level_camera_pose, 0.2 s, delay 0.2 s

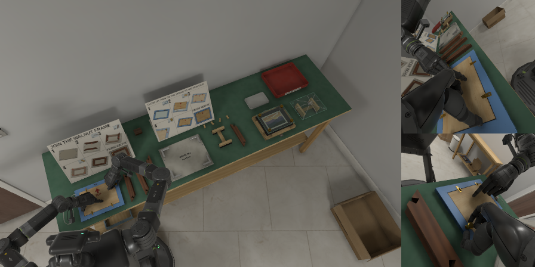R -498 1694 520, 0 100 1, -66 1 -75, 10, tips 17 29 107, 18 65 108, 7 44 76, -10 41 66, -22 39 59. L -614 1684 388, 0 100 0, -88 0 -48, 69, tips 16 11 122, 16 -103 124, 6 -44 74, -10 -40 66, -21 -39 60. Base. Camera 1709, 1 89 46, 100 -1 0
R375924380500600501434501425010t500500500i500500500m500500500r500500500l500500500 L346921347500600500412500452069t500500500i500500500m500500500r500500500l500500500 B500500500

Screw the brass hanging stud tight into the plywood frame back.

R375924379501600500452501412010t500500499m500500499 L345925346498600498413497451054t503498501i499512503
